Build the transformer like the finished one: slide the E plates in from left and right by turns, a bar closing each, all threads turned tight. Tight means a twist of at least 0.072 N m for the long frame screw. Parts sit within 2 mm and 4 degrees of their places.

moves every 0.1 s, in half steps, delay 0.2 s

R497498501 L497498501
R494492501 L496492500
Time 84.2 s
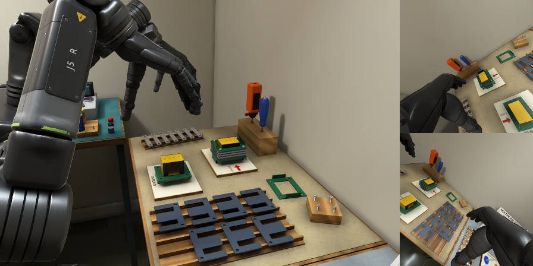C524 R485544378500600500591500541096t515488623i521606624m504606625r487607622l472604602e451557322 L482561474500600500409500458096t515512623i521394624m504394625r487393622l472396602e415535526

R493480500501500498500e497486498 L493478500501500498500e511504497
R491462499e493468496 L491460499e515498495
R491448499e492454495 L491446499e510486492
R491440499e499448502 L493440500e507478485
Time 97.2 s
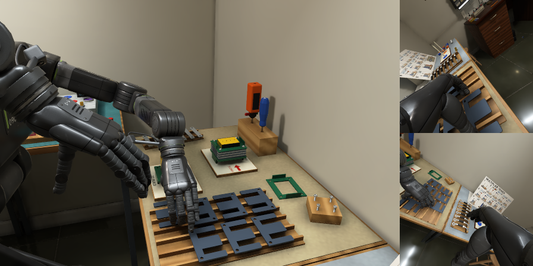C524 R467560344501600500599500513096t515488623i521606624m504606625r487607622l472604602e392545291 L486619400503600492473508596080t515522618i520430625m504425625r487383616l472387596e442577495

L492442554500466500500
L491438560500462500500e495470561
L490440562500460500500
L491450563500460500500
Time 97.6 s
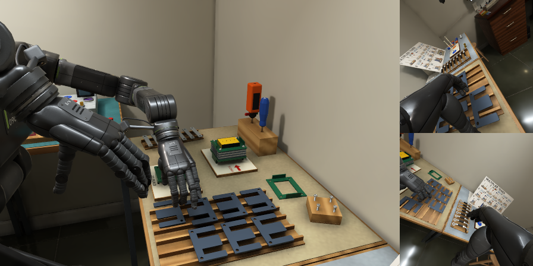C524 R467560344501600500599500513096t515488623i521606624m504606625r487607622l472604602e392545291 L485610408504600493456508589083t515522618i521422625m504425625r487383616l472387596e442574503

L491462563500460500500
L492478561500460500500
L492486561500460500500
L492496561499460502500
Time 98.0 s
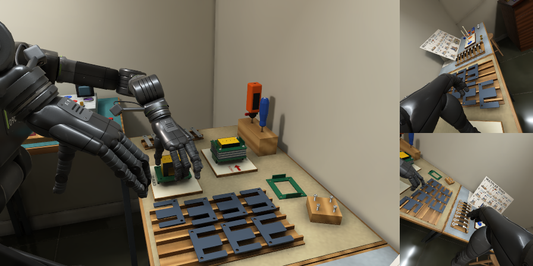C524 R467560344501600500599499513096t515488623i521606624m504606625r487607622l472604602e392545291 L484601420507600494433509574083t515522618i521422625m504425625r487383616l472387596e439570513

L491498563499460502500
L491500563502460501500
L491498563502460501500
L492498561502460501500e486496526
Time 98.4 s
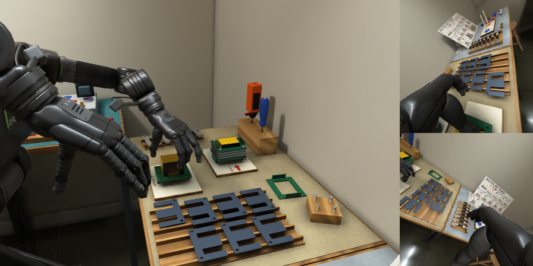C524 R467560344501600500599500513096t515488623i521606624m504606625r487607622l472604602e392545291 L483600432508600495415509553083t515522618i521422625m504425625r487383616l472387596e435571521

L492498561500460500500
L492500561500462500500
L493500564500460500500
L493500564502460501500
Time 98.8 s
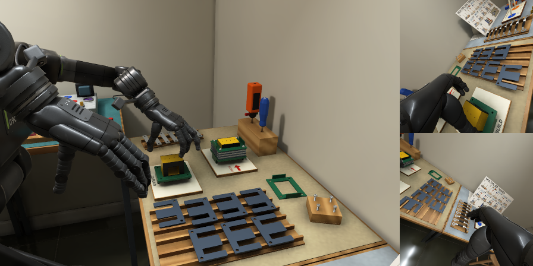C524 R467560344501600500599500513096t515488623i521606624m504606625r487607622l472604602e392545291 L481600444509600498404509528083t515522618i521422625m504425625r487383616l472387596e432571526

L491498563502460501500
L492500561502462501500
L492498561500462500500
L493500560500462500500e488496516
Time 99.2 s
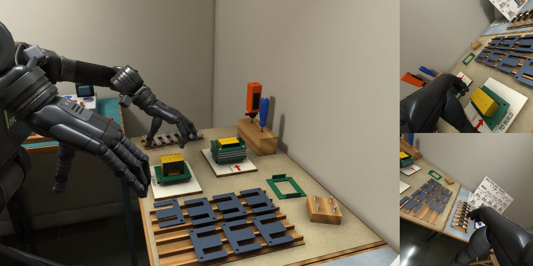C524 R467560344501600500599499513096t515488623i521606624m504606625r487607622l472604602e392545291 L480600456509600500400509501083t515522618i521422625m504425625r487383616l472387596e429572531

L495504553500466500500
L495518537502476501500
L496530521502486501500
L498526511
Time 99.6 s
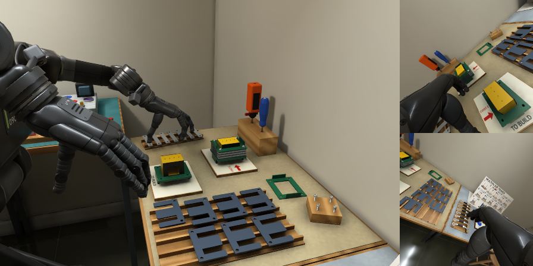C524 R467560344501600500599499513096t515488623i521606624m504606625r487607622l472604602e392545291 L479601467509600502403509477083t515522618i521422625m504425625r487383616l472387596e426572534

L499514506500498500500
hold
hold
hold
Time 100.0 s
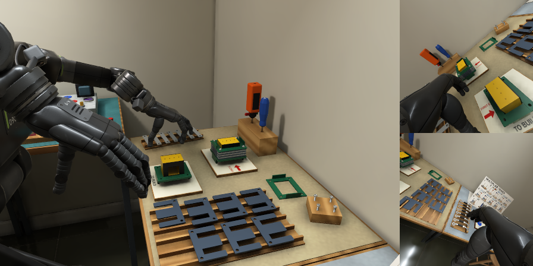C524 R467560344501600500599500513096t515488623i521606624m504606625r487607622l472604602e392545291 L479605469508600503404509473083t515522618i521422625m504425625r487383616l472387596e424574535

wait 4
L500494488500508500500t501485506i500476500m500474500r500513505l499511507
L503490473500518500500t500492504i500471498m500473501r500509505l499507505
L505484458500530500500t501500500i500471494m500467496r500501501l499499499
L506482449500536500500t500510495i500482492m500483495r500491496l500490493
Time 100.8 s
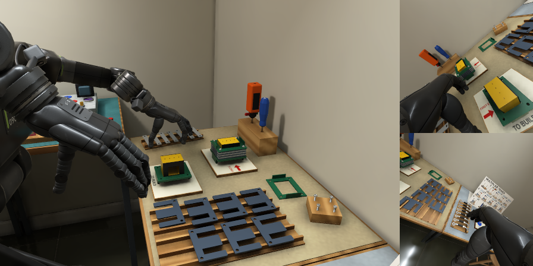C524 R467560344501600500599499513096t515488623i521606624m504606625r487607622l472604602e392545291 L479605467508600503403509476090t515515621i521408627m504412627r487389619l472394601e424574534

L505482444498540499500m500486494
L506484442498540499500m500493496e517486487
L506486442498542499500r500499499
L506488442500542500500l500499499
